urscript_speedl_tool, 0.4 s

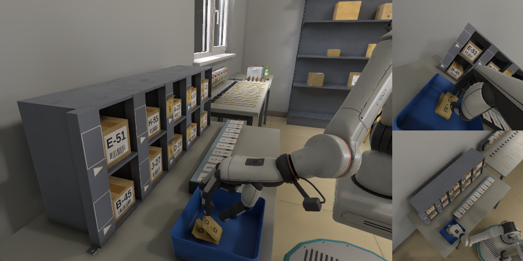R 59 403 483, -36 92 14, -87 -38 32, 18, tips 21 48 176, 33 87 178, 9 87 177, -14 57 87, -31 57 79. Base. Camera 485, 0 36 93, 100 -1 0

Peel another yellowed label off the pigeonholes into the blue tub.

speedl(in_tool([-0.013, 0.043, -0.034, 0.00, 0.00, 0.00]), a=5)
rq_move(228)
set_thumb([-0.001, 0.012, 0.000])
set_index([0.000, -0.007, 0.000])
set_middle([0.000, -0.007, 0.000])
set_ring([0.000, -0.001, 0.014])
set_little([0.002, -0.002, 0.006])
set_base([0.000, 0.000, 0.000])
